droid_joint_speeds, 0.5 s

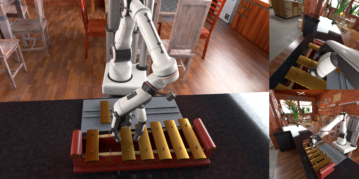R joints -18 18 93 -67 79 102, 695 48 108, 31 3 -95, 13 -99 1, 26, tips 21 34 176, 21 100 178, 9 64 89, -15 61 79, -32 59 72. Torso joints 347. Base. Camera 1158 18 711, -78 7 -62, 2 100 8

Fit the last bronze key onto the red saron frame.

[0.05, -0.54, 0.51, 0.01, -0.01, -0.06, 0.80, 0.000, -0.002, 0.000, 0.000, -0.001, 0.000, -0.001, 0.000, 0.024, -0.001, -0.005, 0.021, 0.000, -0.006, 0.019, 0.000, 0.000, 0.000, 0.000]
